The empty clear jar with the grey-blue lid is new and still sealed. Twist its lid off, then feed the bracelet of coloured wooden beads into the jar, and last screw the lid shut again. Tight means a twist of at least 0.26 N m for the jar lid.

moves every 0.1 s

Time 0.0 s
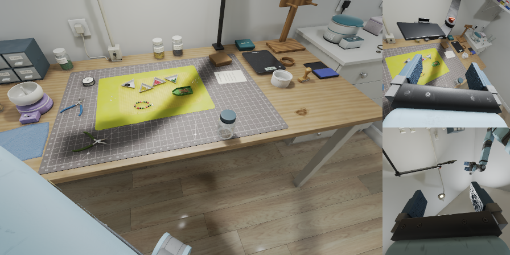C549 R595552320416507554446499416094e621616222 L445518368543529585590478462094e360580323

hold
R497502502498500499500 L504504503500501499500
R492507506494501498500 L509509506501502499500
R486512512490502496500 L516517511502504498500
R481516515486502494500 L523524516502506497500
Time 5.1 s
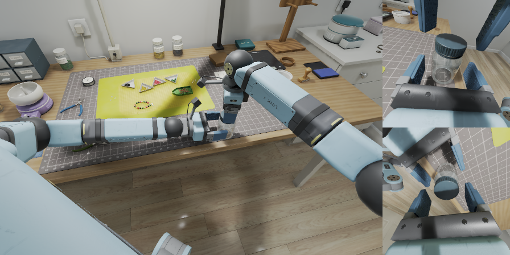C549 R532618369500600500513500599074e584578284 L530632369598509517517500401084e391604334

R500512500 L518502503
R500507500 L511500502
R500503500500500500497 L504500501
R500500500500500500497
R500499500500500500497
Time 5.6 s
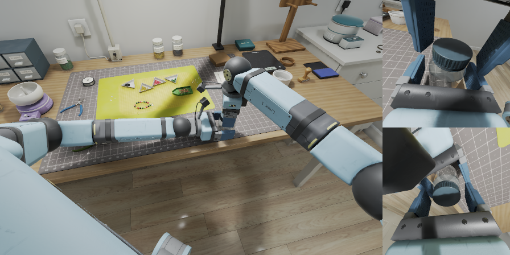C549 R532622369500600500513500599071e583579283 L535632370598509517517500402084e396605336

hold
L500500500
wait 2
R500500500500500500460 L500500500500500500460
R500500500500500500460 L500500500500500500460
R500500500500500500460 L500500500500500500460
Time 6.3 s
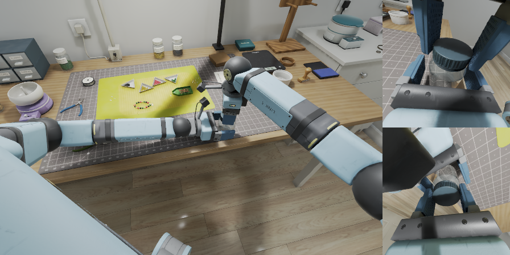C549 R532622369500600500513500599053e583579283 L535632370598509517517500402080e396605336

R500500500500500500490 L500500500500500500460
R500500500500500500490 L500500500500500500460
R500500500500500500490 L500500500500500500490
L500500500500500500490
L500500500500500500490
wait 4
R500500500500492500500
R500500500500483500500
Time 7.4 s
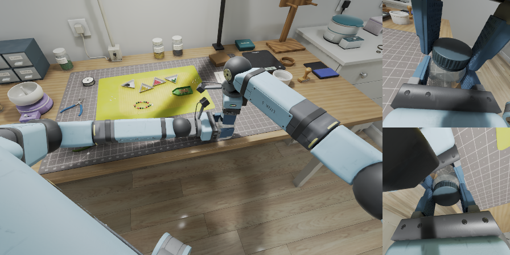C549 R532622369500600500506500600052e584579283 L535632370598509518518500402063e396606335

R500500499499473500500
R500500499500465500500
R500500500500457500500
R500500500500451500500
R500500500500449500500
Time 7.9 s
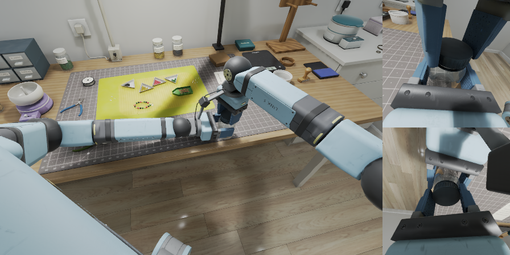C549 R532622369500600500435500576052e585575284 L535632370598509517517500402063e396605335

R500500500500449500500
R500500500500449500500e502496501
R500500500500449500500
R500500500500449500500
R500500500500449500500
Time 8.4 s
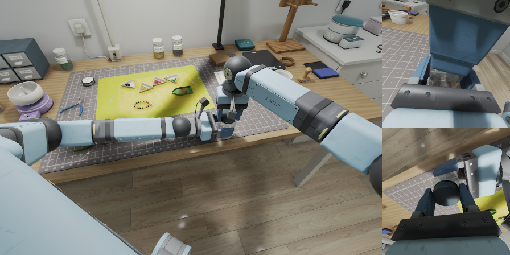C549 R532621369500600500401500489052e587571285 L535632370598509517517500402063e396605336

R500500500500449500500
R500500500500449500500
R500500500500449500500
R500500500500449500500
R500500500500449500500
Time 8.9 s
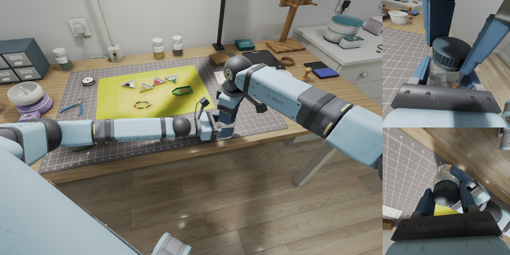C549 R532621369500600501454501411052e588567286 L535632370598509517517500402063e396605335

R500500500500449500500
R500500500500449500500e500499500
R500500500499449500500
R500501500499449500500
R500501500500449500500
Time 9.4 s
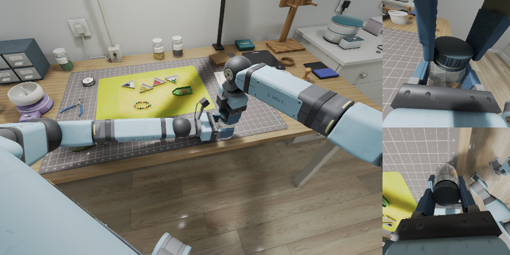C549 R532621369500600500548500412052e588565287 L535632370598509517517500402063e396605336

R500500500500449500500
R500501500499449500500
R499501500499449500500
R499501500500451500500
R500501500500457500500
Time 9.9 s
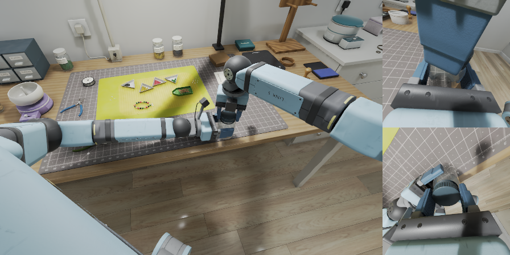C549 R532621370500600500599500487052e588562288 L535632370598509517517500402063e396606335

R500500500500466500500
R500497500500481500500
R500492500
R500487500
R500484500
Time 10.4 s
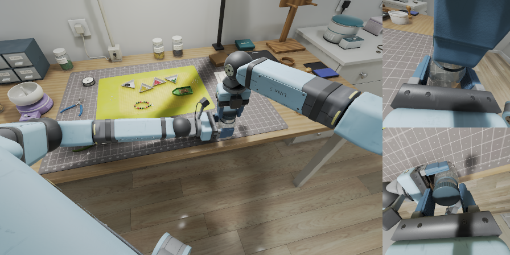C549 R532617369500600500599500511052e589559288 L535632370598509517517500401063e396605336

R500485500
R500489500
R500495500
hold
hold
L500500500500500500531
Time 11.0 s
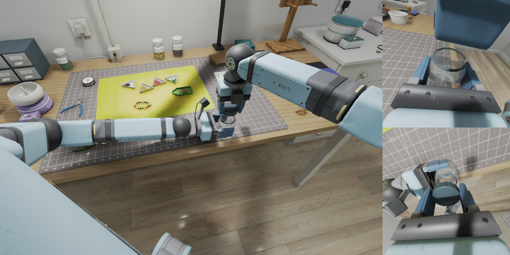C549 R532613369500600500599500511052e590557288 L535632370598509517517500401063e396605336

hold
hold
hold
R503499502 L496499499
R509497505 L487497498
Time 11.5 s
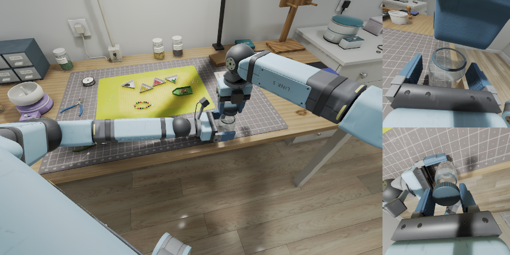C549 R533613370500600500599500511052e590557288 L535632370598509517517500401094e396605335

R515494510 L476493498500501501500
R521492514 L466489498
R525491517 L460487505501503504500
R527491517 L458487514501506508500
R527492517 L459485523501507510500
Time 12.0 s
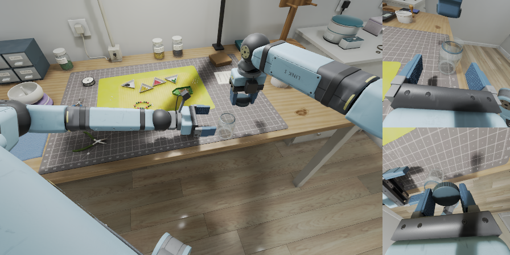C549 R544609377500600500599500511052e590554289 L516626372598515512512502401094e380587339

R527492518 L458485526500508511500e481434520
R526490518 L457486527500508511500e484442512
R526490517 L456489527500508512500e486450506
R523492515 L456492528501508512491e488459502
R518495511 L456496528501508511500
